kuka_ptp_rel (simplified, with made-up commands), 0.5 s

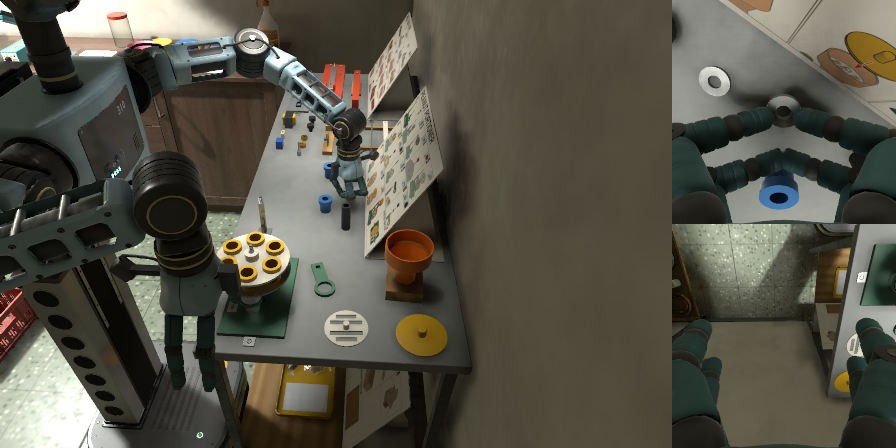R joints -15 106 30 106 -71 100 114, 404 -400 1148, 0 0 -100, 0 100 0, 112, tips 19 -66 131, 19 66 131, -19 66 131, -19 -66 131. L joints 95 37 -122 72 -76 63 -27, 560 266 883, 1 0 -100, 54 -84 0, 12, tips 19 14 108, 19 -15 108, -19 -6 108, -19 5 108. Torso joints 739. Base. Camera 588 -749 1631, -5 77 -64, 100 6 0

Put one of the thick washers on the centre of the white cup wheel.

R: PTP_REL {A1 -0.08, A2 -0.04, A3 -0.05, A4 0.06, A5 -0.08, A6 -0.11, A7 0.02}
L: PTP_REL {A1 8.39, A2 -3.44, A3 -0.25, A4 13.34, A5 0.56, A6 2.22, A7 40.34}
L: GRIP(0.0)
L: SET_thumb({thumb_x 0.0, thumb_y -1.0, thumb_z -0.5})
L: SET_index({index_x 0.0, index_y 2.6, index_z -1.6})
L: SET_middle({middle_x 0.0, middle_y 2.2, middle_z -2.0})
L: SET_ring({ring_x 0.0, ring_y -2.3, ring_z -1.9})
SET_torso({t1 0.9})
